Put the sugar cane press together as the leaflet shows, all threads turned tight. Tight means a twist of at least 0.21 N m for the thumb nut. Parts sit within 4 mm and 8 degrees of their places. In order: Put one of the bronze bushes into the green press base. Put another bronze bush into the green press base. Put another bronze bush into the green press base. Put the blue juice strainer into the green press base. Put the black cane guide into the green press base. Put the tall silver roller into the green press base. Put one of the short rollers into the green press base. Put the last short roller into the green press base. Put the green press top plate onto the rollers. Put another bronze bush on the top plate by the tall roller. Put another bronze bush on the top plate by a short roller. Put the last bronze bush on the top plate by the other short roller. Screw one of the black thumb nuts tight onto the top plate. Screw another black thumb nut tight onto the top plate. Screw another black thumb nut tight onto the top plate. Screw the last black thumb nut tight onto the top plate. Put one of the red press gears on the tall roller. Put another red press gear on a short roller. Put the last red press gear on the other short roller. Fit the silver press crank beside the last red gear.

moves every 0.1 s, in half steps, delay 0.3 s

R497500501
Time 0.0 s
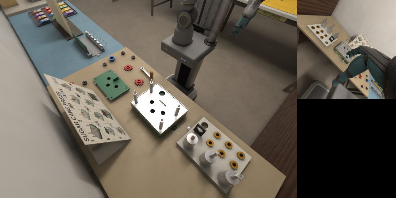C557 R604587401500600500429500430081t513490603i518589604m503590605e560541471

hold
Re500490500
R496500498e500478500
Re500466500
Re500460500
Re501456498
Re503454499
R497498501e503458499
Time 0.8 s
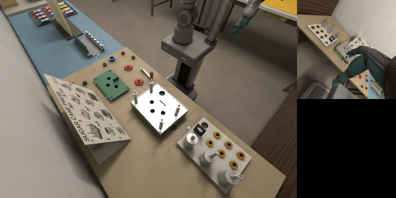C557 R604587401500600500429500430081t513490603i518589604m503590605e560539471

Re503464499
hold
hold
hold
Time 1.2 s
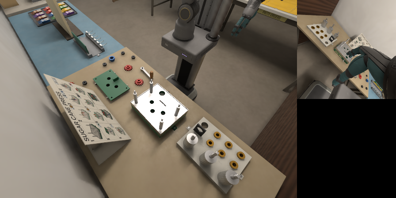C557 R604587401500600500429500430081t513490603i518589604m503590605e561531471

hold
R493484495t500503501i500497501m500497500
R488474487500502500500t500509501i500491501m500491500
R469470459500508500500t500512501i500489501m500488500
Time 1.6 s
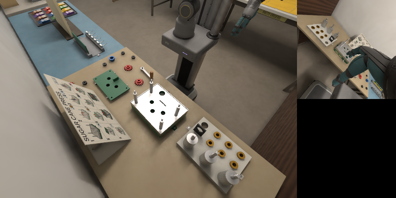C557 R604587401500600500429500430081t513490603i518589604m503590605e561529470

R448476427500514500500i500492500m500494500
R426486394500520500500t500513501i500493501m500497500
R413496374500522500500t500501500i500499500m500498500
R411502373500524500500t500509500i500495500m500496500
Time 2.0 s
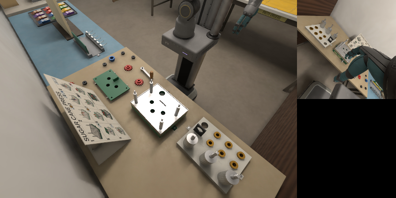C557 R602583397500600500427500432067t513500605i518579606m503580605e561529470

R416504382498522499500t501525496i500484499m500490499
R434502408498518499500t500499500i500502500m500499500
R453502435t500490499i500505499m500501500
R473500465498506499500t500485500
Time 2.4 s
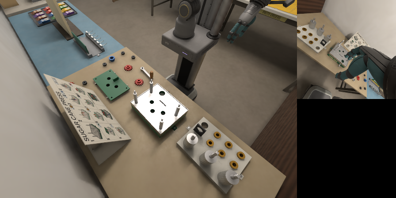C557 R589582377500600501419501441054t513508605i518573606m503576605e567530463

hold
Rt500497500i500501500
hold
hold
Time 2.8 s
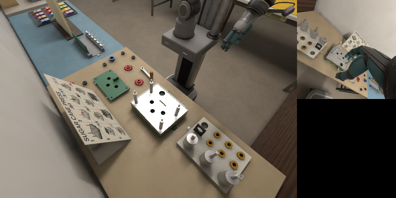C557 R582583367501600501415501447057t513505604i518574605m503575605e571532455

hold
hold
hold
R495498502
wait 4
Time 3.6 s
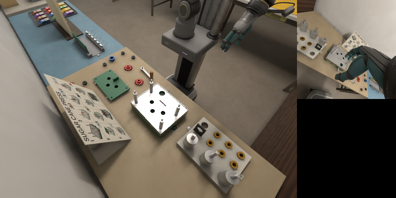C557 R582583366501600500415501447059t513503604i518575605m503575605e571532455

B501504500
B505514500
B510528500
B515542500
B518551500
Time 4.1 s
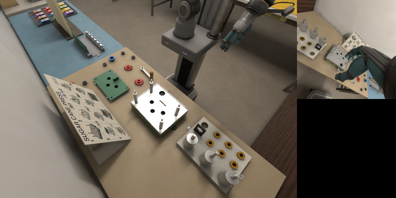C557 R581583366501600500415501447059t513503604i518575605m503575605e571532454

B520556501
B519554501
B517548500
B513537500
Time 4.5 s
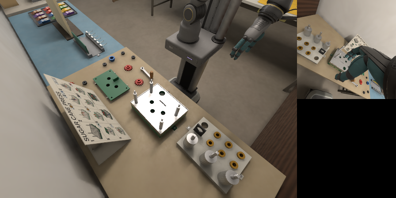C557 R588583352501600500415501447059t513503604i518575605m503575605e578532440

B508523500
hold
hold
hold
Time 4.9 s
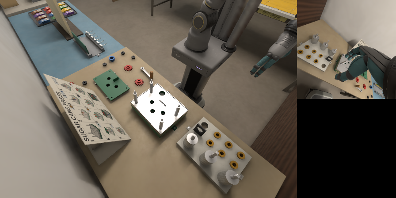C557 R598583332501600500415501447059t513503604i518575605m503575605e586532421

hold
hold
hold
hold
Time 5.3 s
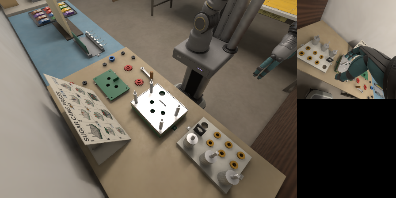C557 R598583331501600500415501447059t513503604i518575605m503575605e587532419

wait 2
R491508494
R486522486500502500500
R476546469500506500500
R467570454500510500500
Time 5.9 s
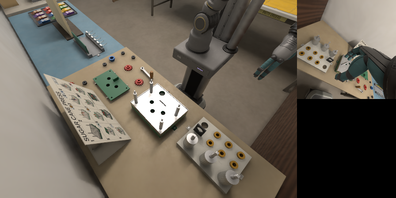C557 R598583330501600500415501447059t513503604i518575605m503575605e588532419

R456594439500512500500
R450610428500514500500
R447620424500514500500
R446624422498514499500
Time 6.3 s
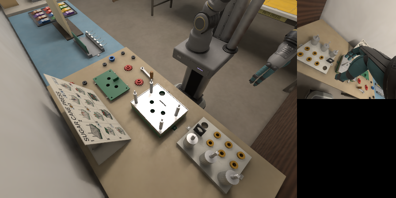C557 R596589326501600500414501449059t513503604i518575605m503575605e589534415

R447628424498514499500
R448630427498512499500
R453632431500512500500
R457636437498510499500
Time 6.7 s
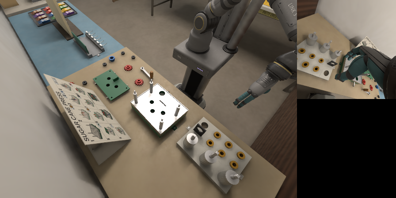C557 R588608314500600501410501456059t513503604i518575605m503575605e593541402

R463642448498510499500
R472646458
R481640473498504499500
R488626487
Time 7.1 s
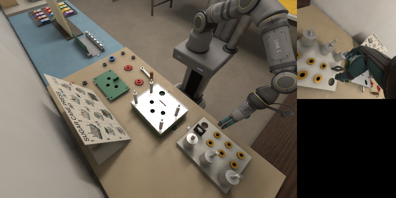C557 R580630302500600501407501463059t513503604i518575605m503575605e595556387

R495596496
R498564499
R499534502
hold
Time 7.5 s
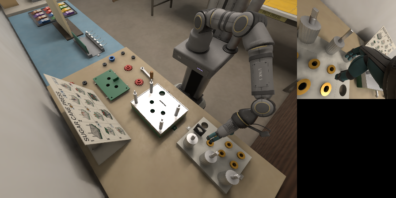C557 R576653296501600501406501466059t513503604i518575605m503575605e595572378

hold
hold
hold
R498508499t500506500i500495500m500495500
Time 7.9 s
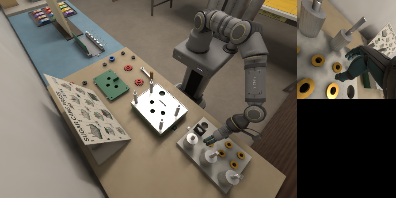C557 R576662296501600500406501466059t513503604i518575605m503575605e595577376

R496520498
R496532498500502500500i500495500m500495500
R498538499t500505500i500495500m500495500
R497536501t500505500i500495500m500495500
R497530501i500495500m500495500
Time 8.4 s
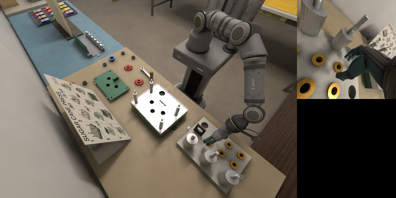C557 R576664296501600500406501466051t513508604i518571605m503571605e595578376

R497518501t500504500i500495500m500495500
R500510500t500504500i500495500m500495500
Rt500504500i500495500m500495500
Rt500504500i500495500m500495500
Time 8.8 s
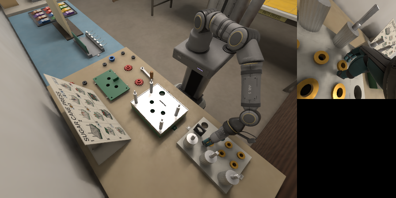C557 R576670296501600500406501467040t513513604i518565605m504566605e595583375

Rt500504500i500495500m500495500
R499502502t500504500i500495500m500495500
Rt500499500i500499500m500494500
R502500501t500499500
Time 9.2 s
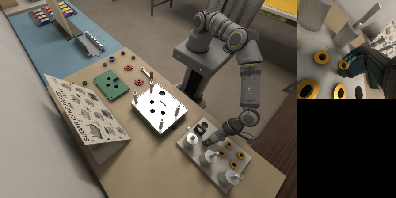C557 R576670296500600500406500467032t513517604i518560605m503562605e595584375

Rm500494500
Rm500494500
R502502501m501493499
Rm501492499
Rm501492499
Rm501492499
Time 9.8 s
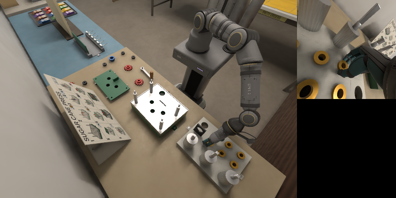C557 R576670296500600500406500467030t513516605i518559605m503558607e595583375

Rt500507499i500496499m501495498
R504504502t501513498i500493499m501494497
Rt501517496i500490497m500493496
Rm500493497
Rt501516496m500492497
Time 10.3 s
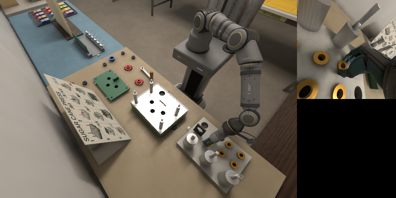C557 R576670296500600500406500467028t513516605i518557605m503556606e595583375

Ri499491498m501493498
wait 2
R500498500
R500494500
R500488500
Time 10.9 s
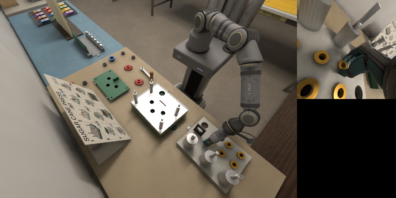C557 R576670296500600500406500467026t513518604i518557605m503556606e595583375

R499480502t501513498i500492498m500493498
R499464502t501510498i500493498m500494498
R497446501
R491416505t501511498
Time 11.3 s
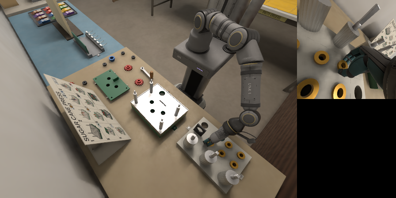C557 R576669296501600500406501467026t513518604i518557605m503556606e595583375

R478394512500502500500
R452386528500506500500t501513497
R424392544500510500500t501514497i499493498
R396410559500514500500t502516496i499492498m501494498
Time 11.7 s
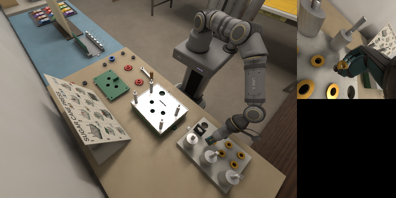C557 R576660296501600500406501467026t513517605i518557605m503556606e595577376

R379428569502518501500i499491498
R370444575502520501500
R367456577502520501500m500493498
R364464580500518500500
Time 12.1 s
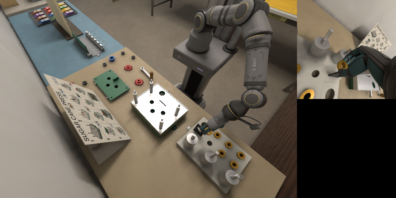C557 R563643303501600500404500472026t513518604i518557605m503556606e592561382

R361470582500518500500
R361478582500520500500
R360486579502520501500
R362502578502520501500
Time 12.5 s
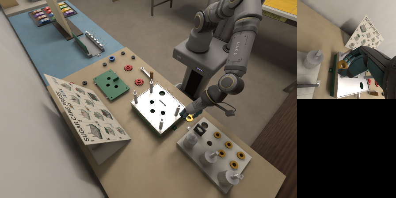C557 R541636315501600500401500483026t514518604i518557605m503556606e585551388

R369520576502518501500
R391550566500514500500
R417576550500512500500
R449600531t500515496i500490497
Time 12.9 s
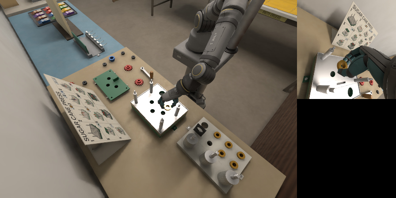C557 R518634328500600500400500494026t514518604i518557605m503556606e577546392

R472608517
R489594506
R497568503
R499536502
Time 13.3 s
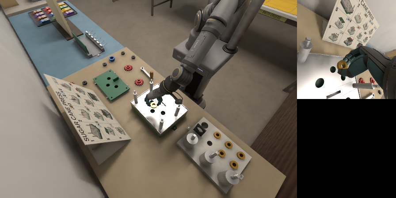C557 R505647336501600500400501501026t513518604i518557605m503555606e571551387

hold
Rt500511498i499494499m501496499
hold
hold
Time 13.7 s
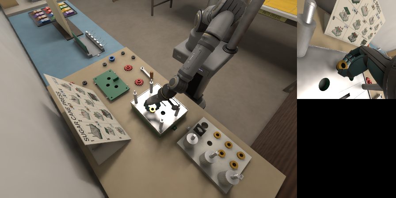C557 R504658337500600501400500501026t513518604i518556605m503555606e570559382

R498500499t501511498m500495498
R497502501
R499504502
R499506502
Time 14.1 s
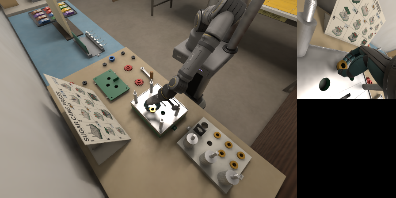C557 R504658337500600500400500501026t513518604i518557605m504556606e571559381

R499506502
hold
Rt501513497i500492497
Rt501515497i500491497
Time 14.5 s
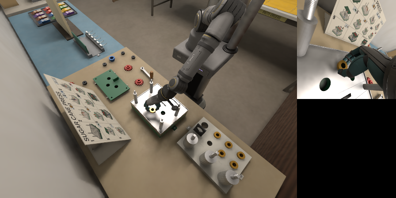C557 R504659337500600500400500501026t513517604i518557605m503556606e571559381

Rt501516496m501494498
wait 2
R498504499t502522494i499487496m500492497
R498506499t502524493i499486495
R498510499
R499512502
R499512502
R499510502
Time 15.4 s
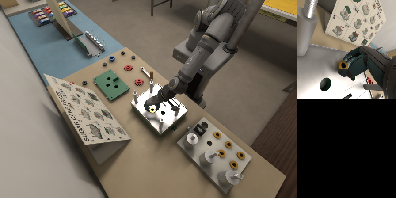C557 R504659337500600500400500501025t513518604i518556605m503555606e570560381

hold
hold
hold
Rt501512498i499493498m500496499
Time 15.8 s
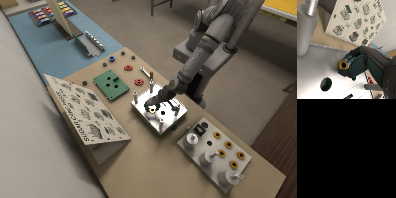C557 R504660337500600500400500501025t513518604i519556605m503555606e571560381

R499504502t500501500i500499500m500499500
R499502502t500499500i500501500m500501500
R499500502t500499500i500502500m500502500
R500496500t500498500i500502500m500503500
R498494499t500498500i500502500m500503500
R500490500t500495500i500506501m500509500
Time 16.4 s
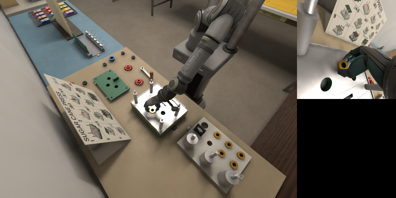C557 R504661337500600500400500501027t513517604i519557605m503555606e571561380

R500486500t500497500i499505500
R502484501t500499500i499504500m501505499
R503484499
R502488501
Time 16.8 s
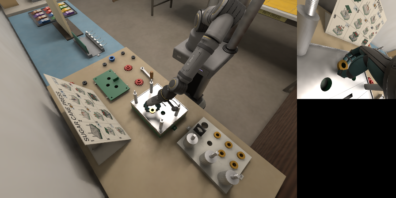C557 R504660337500600500400500501034t512514604i519561605m503560606e571560381

hold
hold
hold
hold
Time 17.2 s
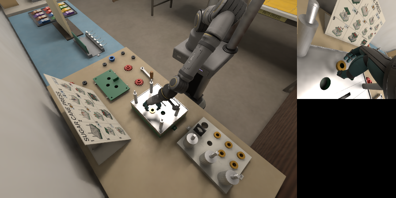C557 R505658336500600500400500501039t512513604i518565605m503565605e571559382

Rt500507500i500495500m500495500
Rt500512500i500489500m500489500
Rt500512500i500489500m500489500
Rt501504500i500498500m500499500
Rt501510497i500494498m500498499
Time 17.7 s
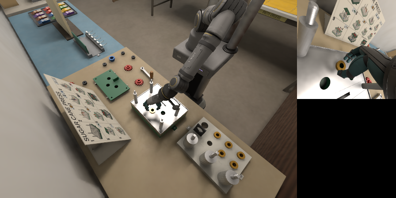C557 R505657336500600500400500501034t512516604i518562605m504562605e571558382

Rt500502500i500498500m500497500
Rt500504499i500496500m500497500
Rt501510497i499492498m500495499
Rt500498500i500501500m500500501
